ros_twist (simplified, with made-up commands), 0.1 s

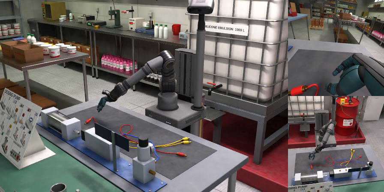R 484 -186 948, 54 -22 -81, -43 -90 -4, 12, tips 13 22 104, 13 57 105, 5 36 62. Base. Camera 1543 1315 1696, -65 -68 -34, -72 70 -2

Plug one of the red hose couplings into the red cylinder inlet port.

twist: {linear: {x: -0.019, y: 0.031, z: 0.025}, angular: {x: -0.17, y: -0.37, z: 0.11}}
gripper: {position: 0.013}
thumb: {thumb_x: 0.000, thumb_y: 0.000, thumb_z: 0.000}
index: {index_x: 0.000, index_y: 0.000, index_z: 0.000}
middle: {middle_x: 0.000, middle_y: 0.000, middle_z: 0.000}
cmd_vel: {linear: {x: 0.000, y: 0.000}, angular: {z: 0.00}}
